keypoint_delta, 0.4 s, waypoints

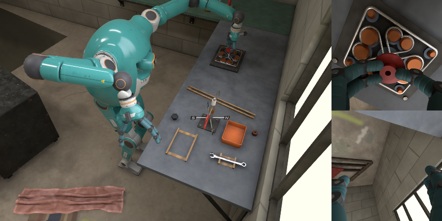R -81 802 547, 24 85 -47, 95 -30 -5, 126, tips 0 -75 146, 12 74 147, -12 74 147. L 452 998 1419, 2 100 6, 8 5 -100, 17, tips 0 21 130, 12 -13 132, -12 -13 132. Base. Camera 1075, 2 75 66, 100 -2 0

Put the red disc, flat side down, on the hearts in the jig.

R500500500i500500500m500500500 L500504499499500517501501488t500487494i500513491m500513493
